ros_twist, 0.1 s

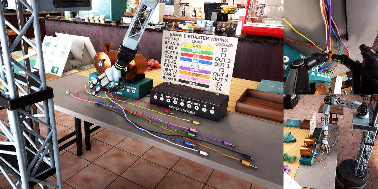R 535 186 69, -5 46 -89, -91 35 23, 6, tips 0 -17 159, 30 97 176, 0 12 161, -30 95 176. Base. Camera -430 -820 586, 73 58 -36, 62 -78 3

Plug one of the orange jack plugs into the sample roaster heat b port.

twist: {linear: {x: 0.017, y: -0.007, z: 0.012}, angular: {x: 0.17, y: 0.18, z: -0.96}}
gripper: {position: 0.000}
thumb: {thumb_x: 0.000, thumb_y: 0.000, thumb_z: 0.000}
index: {index_x: 0.000, index_y: 0.000, index_z: 0.000}
middle: {middle_x: 0.000, middle_y: 0.000, middle_z: 0.000}
ring: {ring_x: 0.000, ring_y: 0.000, ring_z: 0.000}
cmd_vel: {linear: {x: 0.000, y: 0.000}, angular: {z: 0.00}}
